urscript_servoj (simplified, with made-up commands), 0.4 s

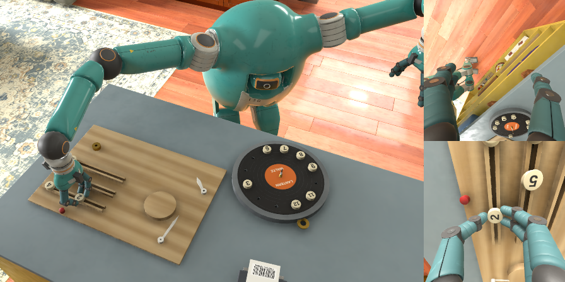R joints 108 105 -99 58 -66 81 12, 430 -690 35, 0 0 -100, -80 61 0, 20, tips 0 -20 145, 12 18 146, -12 17 147. L joints 137 112 -84 119 -65 105 38, 370 382 186, 0 0 -100, 100 -2 0, 126, tips 0 75 145, 12 -74 147, -12 -74 146. Torso joints 373. Base. Camera 1119 -456 986, -64 16 -75, 24 97 0
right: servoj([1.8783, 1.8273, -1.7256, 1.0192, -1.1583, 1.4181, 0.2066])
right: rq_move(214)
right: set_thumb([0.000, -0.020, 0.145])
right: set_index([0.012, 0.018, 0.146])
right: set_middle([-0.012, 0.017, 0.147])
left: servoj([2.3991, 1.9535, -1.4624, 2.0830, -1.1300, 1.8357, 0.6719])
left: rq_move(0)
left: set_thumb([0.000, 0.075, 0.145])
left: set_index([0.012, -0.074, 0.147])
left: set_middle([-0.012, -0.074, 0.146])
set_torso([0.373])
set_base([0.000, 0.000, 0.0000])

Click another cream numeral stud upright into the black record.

right: rq_move(247)
right: set_thumb([0.000, -0.010, 0.142])
right: set_index([0.012, 0.013, 0.144])
right: set_middle([-0.012, 0.010, 0.145])
left: set_index([0.012, -0.073, 0.146])
set_base([0.000, 0.000, -0.0001])
